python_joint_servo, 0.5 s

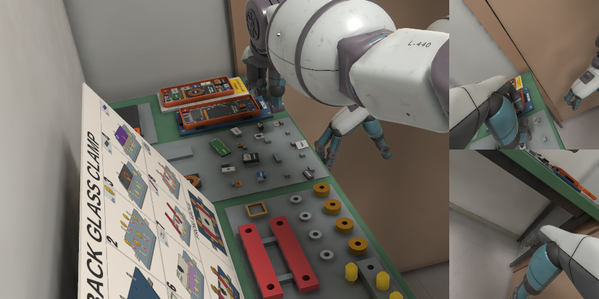R joints -16 13 -15 121 -6 -62 20, 351 -147 677, -9 -2 -100, 99 3 -9, 119, tips 21 -14 152, 30 130 154, 6 130 154. L joints 70 39 -84 111 63 -46 -1, 550 -40 901, 2 -3 -100, -31 95 -4, 6, tips 24 -38 133, 27 -76 135, 9 -54 92. Torso joints 553. Base. Camera 585 902 1407, 6 -84 -54, -99 1 -11
right.servo_j([-0.282, 0.227, -0.258, 2.107, -0.110, -1.079, 0.341])
right.gripper.move(0.119)
right.move_thumb(0.021, -0.014, 0.152)
right.move_index(0.030, 0.130, 0.154)
right.move_middle(0.006, 0.130, 0.154)
left.servo_j([1.222, 0.689, -1.472, 1.931, 1.104, -0.807, -0.012])
left.gripper.move(0.006)
left.move_thumb(0.024, -0.038, 0.133)
left.move_index(0.027, -0.076, 0.135)
left.move_middle(0.009, -0.054, 0.092)
torso.move(0.553)
base.move(0.000, 0.000, 0.000)

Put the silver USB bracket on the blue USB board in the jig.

right.move_middle(0.006, 0.130, 0.155)
left.servo_j([1.224, 0.691, -1.483, 1.917, 1.158, -0.788, -0.098])
left.move_thumb(0.024, -0.039, 0.132)
left.move_index(0.026, -0.076, 0.135)
left.move_middle(0.009, -0.054, 0.093)
